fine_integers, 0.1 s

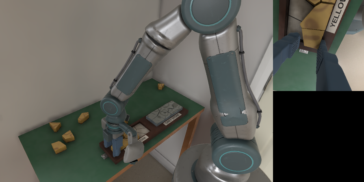R 395 105 34, -1 1 -100, -96 26 1, 41. Base. Camera 98 477 643, 42 -72 -55, -84 -53 5
39458,10467,3368,-19050,24959,189,4089,0,0,0

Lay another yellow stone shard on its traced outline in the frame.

39416,10528,3746,-19041,24948,183,4878,3,8,1
